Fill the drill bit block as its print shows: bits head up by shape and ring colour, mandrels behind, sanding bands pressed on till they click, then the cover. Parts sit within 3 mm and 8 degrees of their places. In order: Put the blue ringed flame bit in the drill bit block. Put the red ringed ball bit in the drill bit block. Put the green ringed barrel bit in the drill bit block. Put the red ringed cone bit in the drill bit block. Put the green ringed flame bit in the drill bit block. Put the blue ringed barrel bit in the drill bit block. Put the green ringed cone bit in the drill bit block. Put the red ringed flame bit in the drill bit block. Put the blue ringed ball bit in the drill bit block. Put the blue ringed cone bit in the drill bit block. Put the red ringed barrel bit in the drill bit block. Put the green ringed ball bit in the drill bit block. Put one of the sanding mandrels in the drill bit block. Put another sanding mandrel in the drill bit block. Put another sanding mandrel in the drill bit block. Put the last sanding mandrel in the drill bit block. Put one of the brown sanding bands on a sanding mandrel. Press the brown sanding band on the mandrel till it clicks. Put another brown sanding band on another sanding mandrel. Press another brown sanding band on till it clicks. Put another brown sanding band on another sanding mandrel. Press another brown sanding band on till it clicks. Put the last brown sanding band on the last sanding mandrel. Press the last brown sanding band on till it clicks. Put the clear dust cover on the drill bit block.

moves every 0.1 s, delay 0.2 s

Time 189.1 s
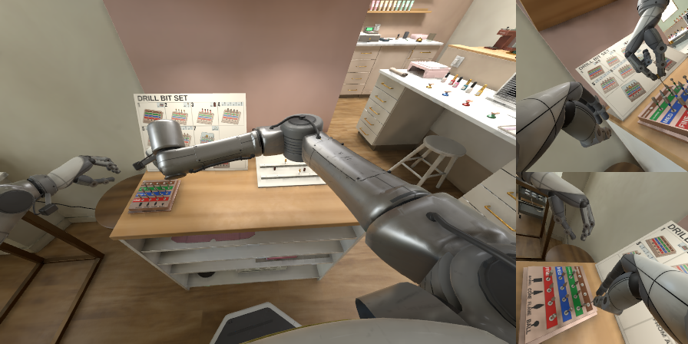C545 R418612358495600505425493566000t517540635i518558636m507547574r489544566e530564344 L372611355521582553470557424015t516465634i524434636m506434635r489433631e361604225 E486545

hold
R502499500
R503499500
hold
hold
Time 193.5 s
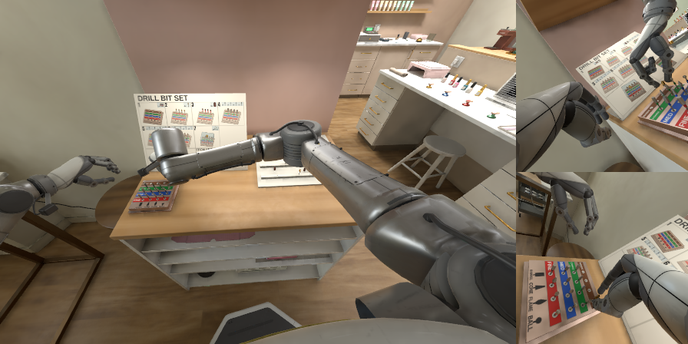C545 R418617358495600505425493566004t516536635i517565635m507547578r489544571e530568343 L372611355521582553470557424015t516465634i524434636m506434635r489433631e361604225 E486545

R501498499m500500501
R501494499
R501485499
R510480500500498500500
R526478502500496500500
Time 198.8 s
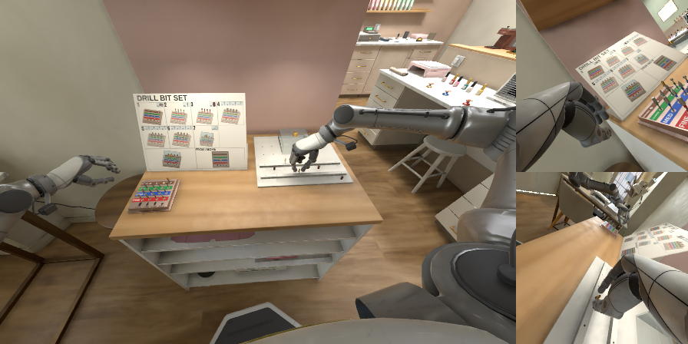C545 R541617370493600500400493494006t516535634i517566635m507547580r489543571e629545315 L371611355521582553470557424015t516465634i524434636m506434635r489433631e360604225 E486545

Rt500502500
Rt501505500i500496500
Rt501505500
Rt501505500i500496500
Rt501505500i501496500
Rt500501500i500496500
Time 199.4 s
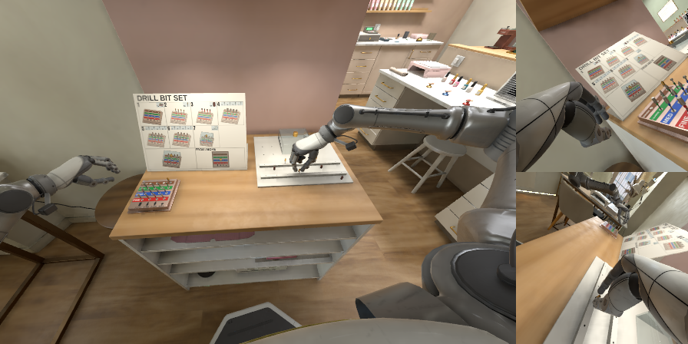C545 R541617370493600500400493494000t517540634i517563635m507547580r489543571e629545315 L371611355521582553470557424015t516465634i524434636m506434635r489433631e360604225 E486545

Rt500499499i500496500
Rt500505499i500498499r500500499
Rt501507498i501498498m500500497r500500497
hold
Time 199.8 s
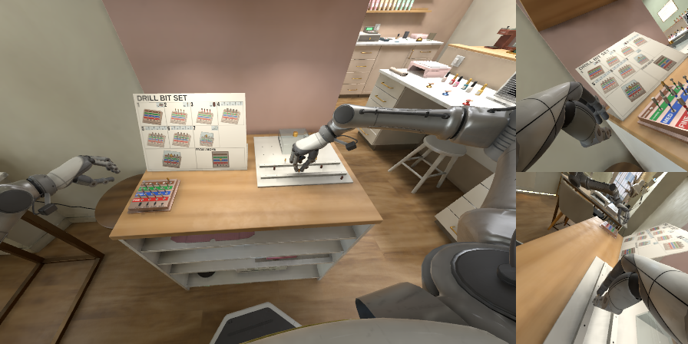C545 R541617370493600500400493494000t517540634i517559636m507547580r489543571e629545315 L371611355521582553470557424015t516465634i524434636m506434635r489433631e360604225 E486545

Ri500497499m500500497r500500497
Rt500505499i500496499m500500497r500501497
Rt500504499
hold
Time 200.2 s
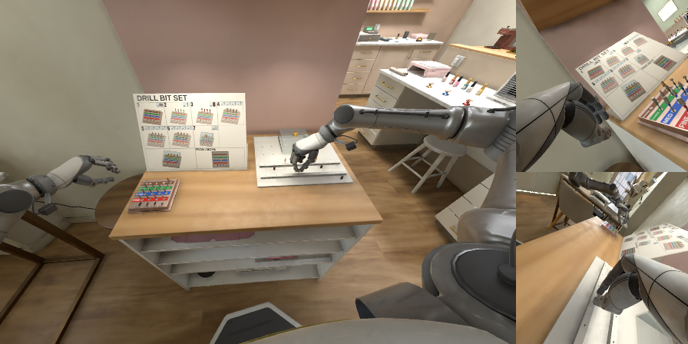C545 R541617370493600500400493494000t517542634i517561635m507548576r489544568e629545315 L371611355521582553470557424015t516465634i524434636m506434635r489433631e360604225 E486545

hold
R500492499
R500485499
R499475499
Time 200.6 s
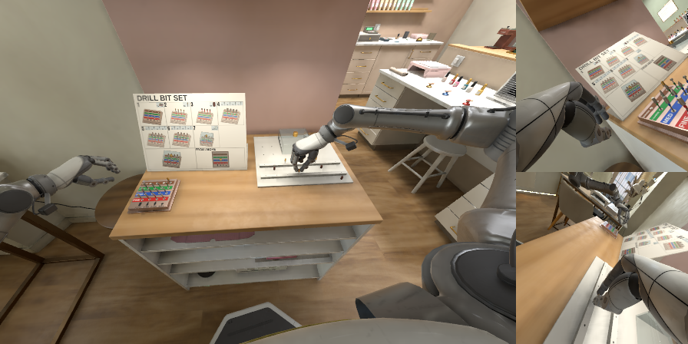C545 R541616370493600500400493494000t517542634i517560635m507548575r489545566e629544315 L371611355521582553470557424015t516465634i524434636m506434635r489433631e360604225 E486545

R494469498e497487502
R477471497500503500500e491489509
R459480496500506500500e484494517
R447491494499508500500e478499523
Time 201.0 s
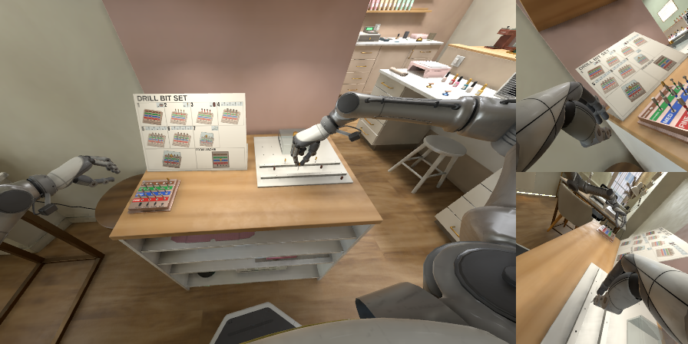C545 R537606370493600500400493495000t517542634i517560635m507548575r489544566e628540315 L371611356521582554470557424015t516465634i524434636m506434635r489433631e360604225 E486545

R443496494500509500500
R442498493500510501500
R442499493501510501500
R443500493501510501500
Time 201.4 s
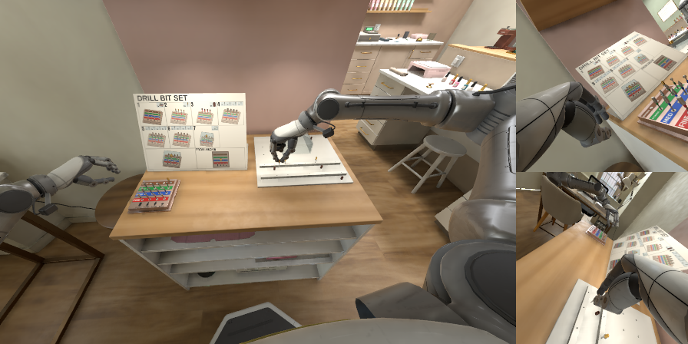C545 R515603367494600500400494508000t517542634i517560635m507548575r489545566e618540325 L371611355521582553470557424015t516465634i524434636m506434635r489433631e360604225 E486545

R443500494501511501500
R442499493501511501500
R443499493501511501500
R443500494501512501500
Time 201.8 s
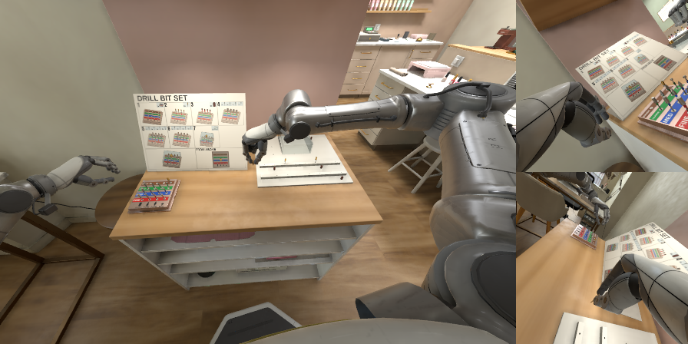C545 R491603365494600501403494522000t517542634i517560635m507548575r489545566e603544336 L371611355521582553470557424015t516465634i524434636m506434635r489433631e360604225 E486545

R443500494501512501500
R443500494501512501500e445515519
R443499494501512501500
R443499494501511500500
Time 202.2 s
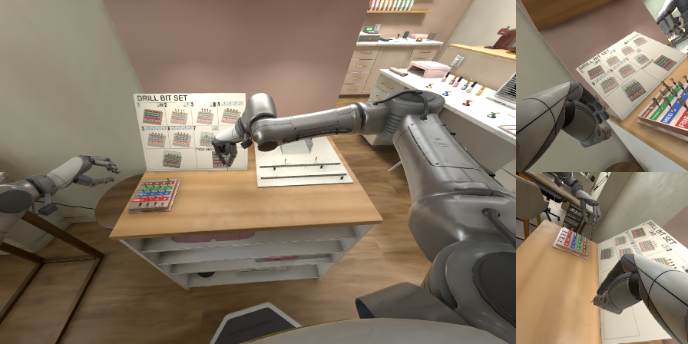C545 R467603363494600502408494538000t517542634i517560635m507548575r489545566e583550345 L372611355521582553470557424015t516465634i524434636m506434635r489433631e360604225 E486545

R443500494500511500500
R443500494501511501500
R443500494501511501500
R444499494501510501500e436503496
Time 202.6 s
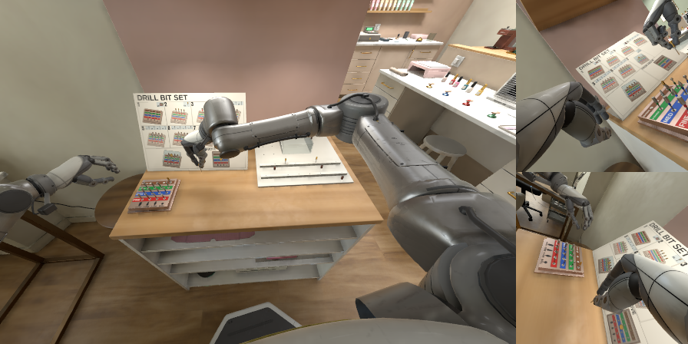C545 R444603361495600503415494552000t517542634i517560635m507548575r489545566e558554348 L372611355521582553470557424015t516465634i524434636m506434635r489433631e361604225 E486545

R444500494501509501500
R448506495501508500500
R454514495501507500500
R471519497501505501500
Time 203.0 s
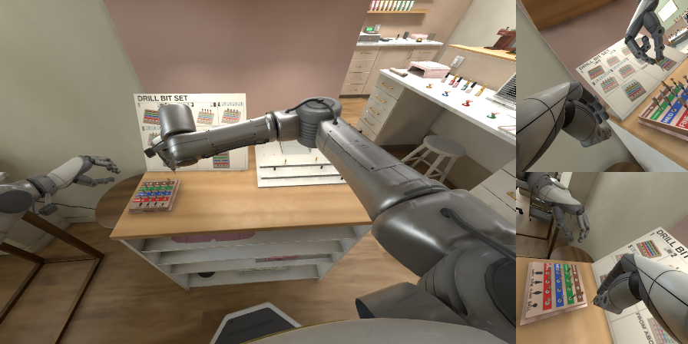C545 R421604359495600503422494562000t517542634i517560635m507548575r489545566e533556346 L372611355521582553470557424015t516465634i524434636m506434635r489433631e361604225 E486545

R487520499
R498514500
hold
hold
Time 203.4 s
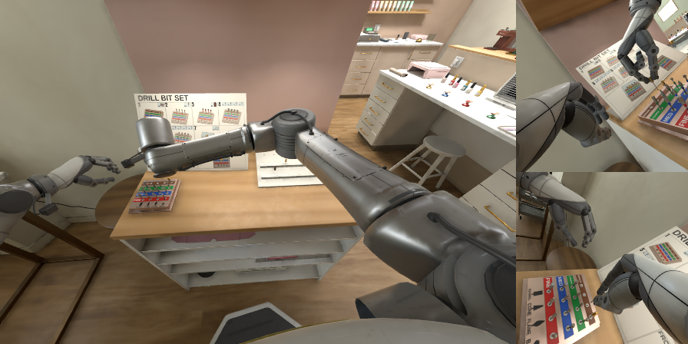C545 R412612358495600504425493566000t517542634i517560635m507548575r489545566e524561342 L372611355521582553470557424015t516465634i524434636m506434635r489433631e361604225 E486545

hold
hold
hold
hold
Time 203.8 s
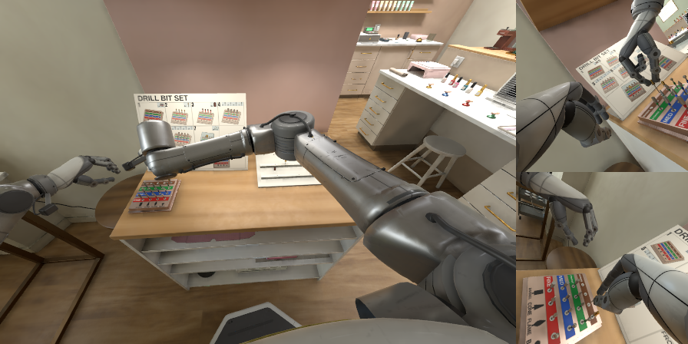C545 R412612358495600504425493566000t517542634i517560635m507548575r489545566e524562342 L372611355521582553470557424015t516465634i524434636m506434635r489433631e361604225 E486545

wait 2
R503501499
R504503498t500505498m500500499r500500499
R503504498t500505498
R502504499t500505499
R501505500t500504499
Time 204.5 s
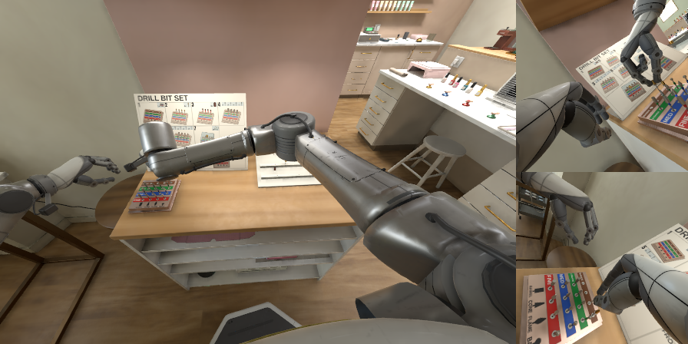C545 R413613358495600504425493566000t517542634i517560635m507548574r489545565e525563342 L372611355521582553470557424015t516465634i524434636m506434635r489433631e361604225 E486545

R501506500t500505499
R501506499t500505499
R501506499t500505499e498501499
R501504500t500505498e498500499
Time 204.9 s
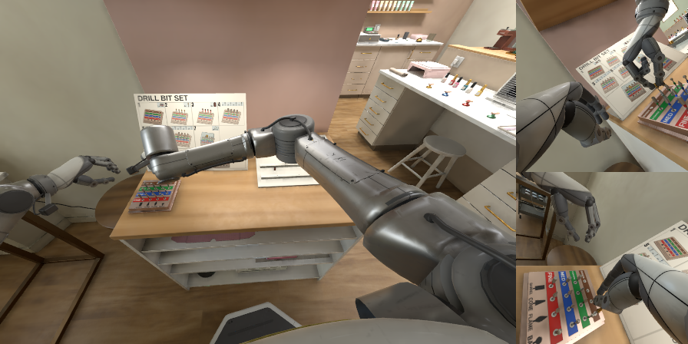C545 R413616358495600504425493566000t517542635i517560635m507548574r489544565e525565342 L372611355521582553470557424015t516465634i524434636m506434635r489433631e361604225 E486545

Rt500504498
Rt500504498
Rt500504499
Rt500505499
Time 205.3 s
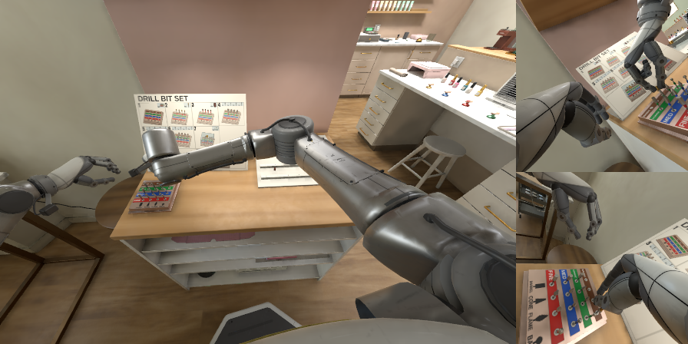C545 R413618358495600504425493566000t517542634i517560635m507548574r489544565e525565342 L372612355521582553470557424015t516465634i524434636m506434635r489433631e361604225 E486545

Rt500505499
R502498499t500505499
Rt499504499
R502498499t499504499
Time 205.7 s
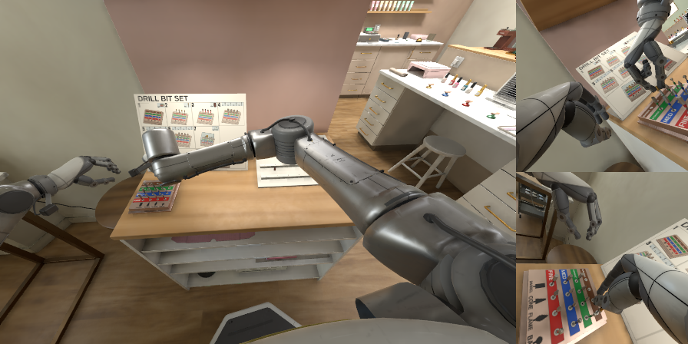C545 R413617358495600504425493566000t517542634i517560635m507548574r489544565e525565342 L372612355521582553470557424015t516465634i524434636m506434635r489433631e361604225 E486545

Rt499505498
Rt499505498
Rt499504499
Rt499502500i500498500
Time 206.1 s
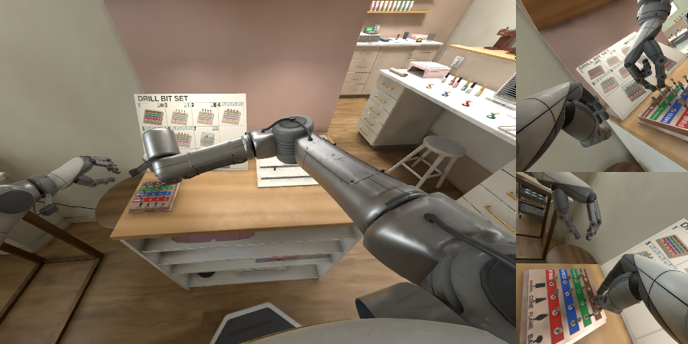C545 R413617358495600504425493566000t517542634i517560635m507548574r489544565e525564342 L372612355521582553470557424015t516465634i524434636m506434635r489433631e361604225 E486545

Rt500500501i500501500
Rt500499500
hold
Rt500499499i500501500
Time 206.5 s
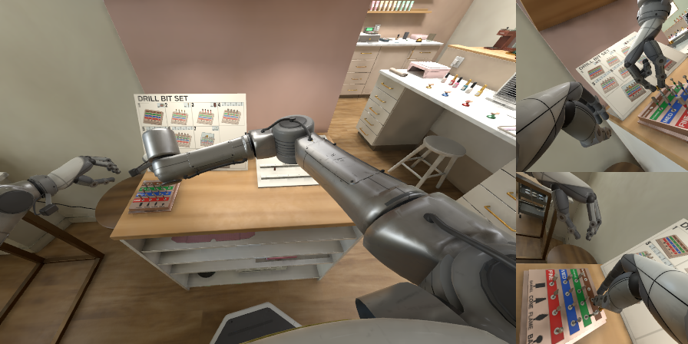C545 R413617358495600504425493566000t517541635i517561635m507548574r489544565e525564342 L372612355521582553470557424015t516465634i524434636m506434635r489433631e361604225 E486545

Ri500502500
Rt500497500i500503500
Rt499496500i499503500m500500502r500500502
Rr500499504
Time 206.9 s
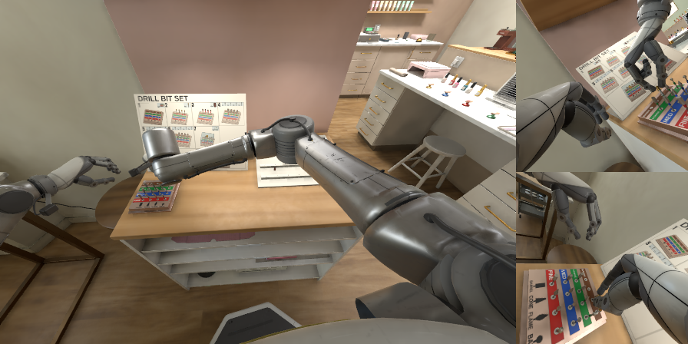C545 R413617358495600504425493566000t517539634i518563635m507548574r489544565e525564342 L372612355521582553470557424015t516465634i524434636m506434635r489433631e361604225 E486545

Rm500500502r500499504
Rm500500502r500499503
Rm500500502r500500502
R501493499m500500502
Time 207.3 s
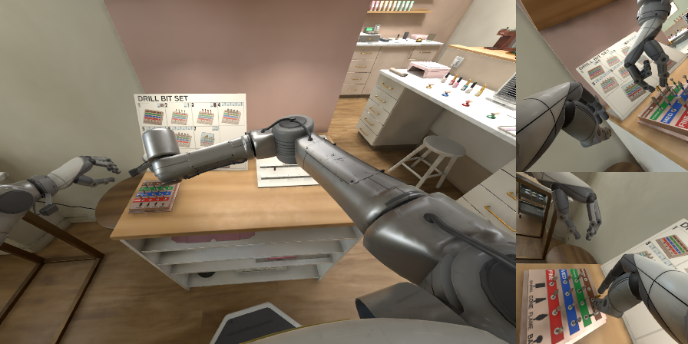C545 R413617358495600504425493566004t516536634i517565635m507548577r489543570e525564342 L372612355521582553470557424015t516465634i524434636m506434635r489433631e361604225 E486545

R502484499m499500502r500500501
R511479501500499500500
R528479505500497500500m500500502
R544484509500495500500
R553492511500493500500e552492512
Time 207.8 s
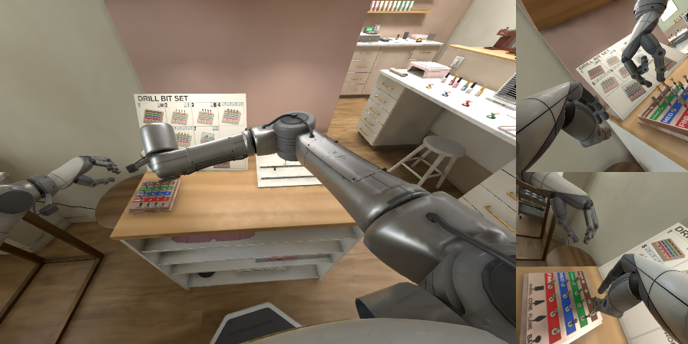C545 R416611358495600505424493565004t516536634i517565635m506548579r489543571e530561344 L372612355521582554470557424015t516465634i524434636m506434635r489433631e361604225 E486545

R557498511500492500500
R558499511499492499500
R557499511499492499500
R557499511499492500500e557492498
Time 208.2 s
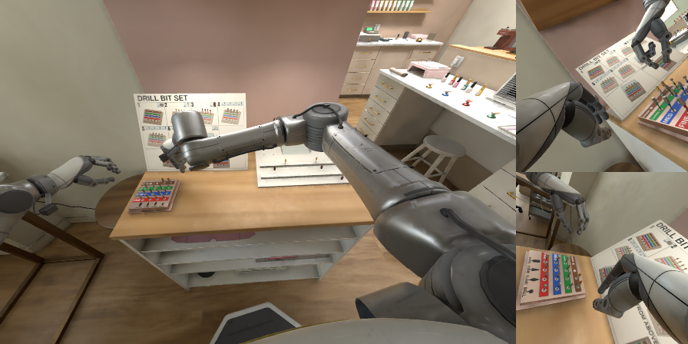C545 R436608363494600505418492557004t516536634i517565635m507547580r489543571e553558348 L372611355521582554470557424015t516465634i524434636m506434635r489433631e361604225 E486545

R558500511500491500500e556488495
R559500511500491500500
R558500511499491499500
R558499512499490499500
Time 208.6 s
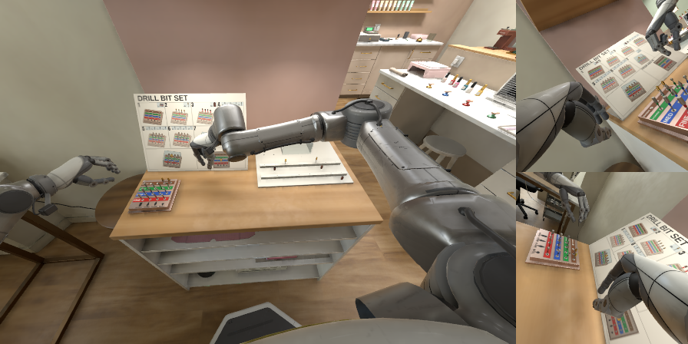C545 R459608367493600504412492547004t516536634i517565635m507548580r489543571e577554346 L372611355521582554470557424015t516465634i524434636m506434635r489433631e361604225 E486545

R558499512499490500500
R558499511499491500500
R557500511500491500500e540480480
R557500511500490500500
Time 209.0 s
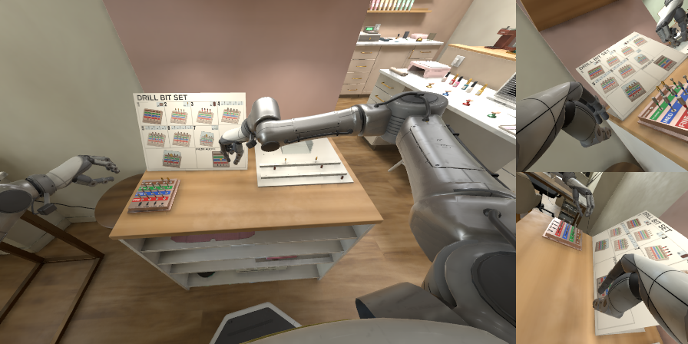C545 R483607372493600503407493535004t516536634i517565635m507548580r489543571e598548339 L372611355521582554470557424015t516465634i524434636m506434635r489433631e360604225 E486545

R558499512500490499500
R558499511499491499500
R557499511499491499500
R557500511499491500500
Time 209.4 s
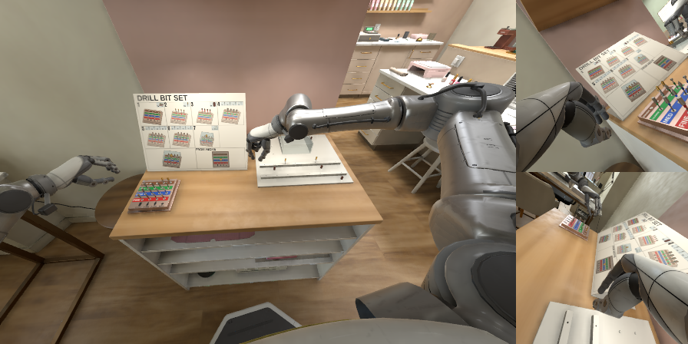C545 R506608377493600502403493522004t516536634i517565635m507548580r489543571e612541330 L371611355521582554470557424015t516465634i524434636m506434635r489433631e360604225 E486545

R557500511499491500500
R558499511500491499500e517500485
R557499512500492499500
R557499512499492499500
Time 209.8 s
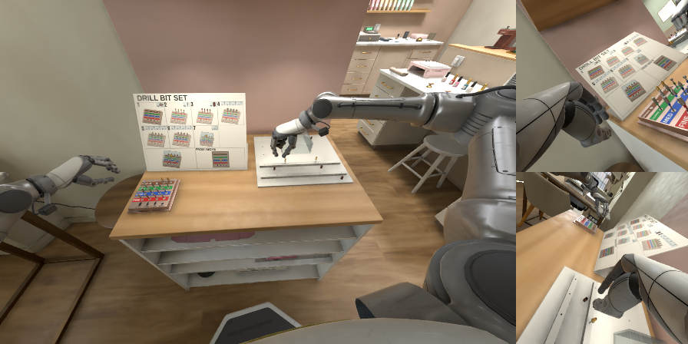C545 R529608382492600501401492510004t516536634i517565635m507548580r489543571e621541322 L371611355521582554470557424015t516465634i524434636m506434635r489433631e360604225 E486545

R556501511499492499500
R553501510499493500500
R545503508500495500500e503503498
R532505506500496499500
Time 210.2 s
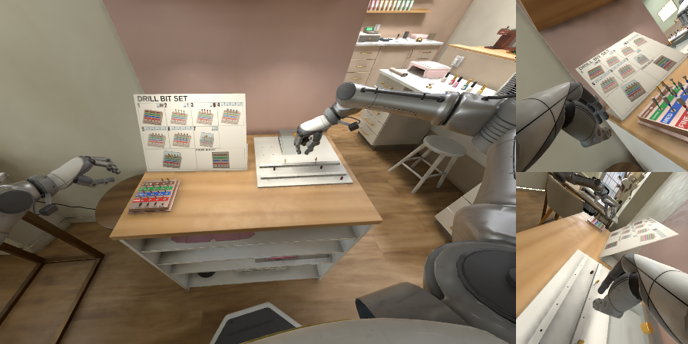C545 R552608387493600500400493498004t516536634i517565635m507548580r489543571e626543317 L371611355521582553470557424015t516465634i524434636m506434635r489433631e360604225 E486545

R518505503
R507503500
hold
hold
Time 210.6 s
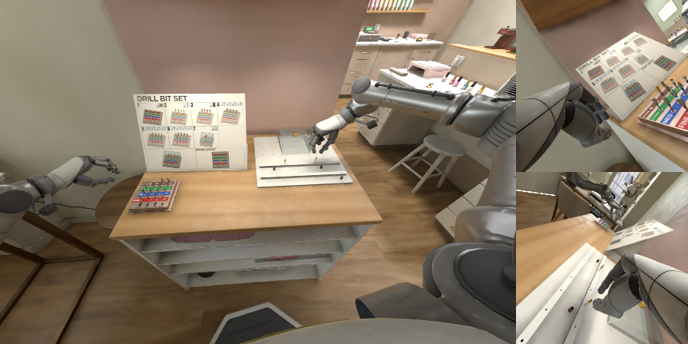C545 R563610389493600500400493494004t516536634i517565635m507548580r489543571e627544317 L371611355521582553470557424015t516465634i524434636m506434635r489433631e360604225 E486545

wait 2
R499500499
hold
R499500499
hold
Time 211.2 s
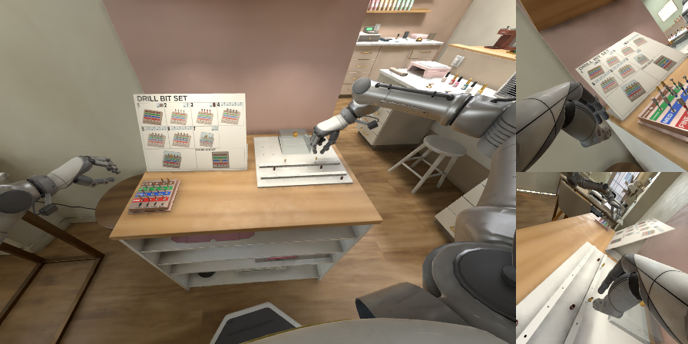C545 R563611389493600500400493494004t516536634i517565635m507548580r489543571e627544317 L371611355521582553470557424015t516465634i524434636m506434635r489433631e360604225 E486545

hold
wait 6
R499505497t500498500i500502500
R498512496
R498516496i500501500
